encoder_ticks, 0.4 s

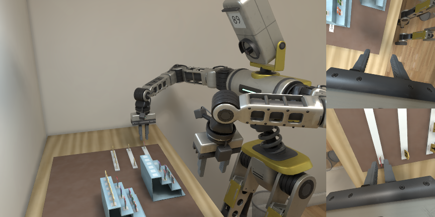R joints 85 77 -96 106 -94 80 -50, 393 -384 73, 0 0 -100, 98 -18 0, 16. L joints 111 57 -106 94 -60 85 -65, 444 242 221, -9 -33 -94, -98 18 3, 52. Torso joints 432. Base. Camera 856 816 605, -41 -86 -29, -90 43 -2
3016,2921,952,3254,978,2953,1481,16,3315,2700,844,3118,1370,3011,1304,52,432,0,0,2048

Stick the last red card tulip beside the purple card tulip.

3014,2926,952,3254,976,2953,1474,16,3315,2700,844,3118,1370,3011,1304,52,432,0,0,2048
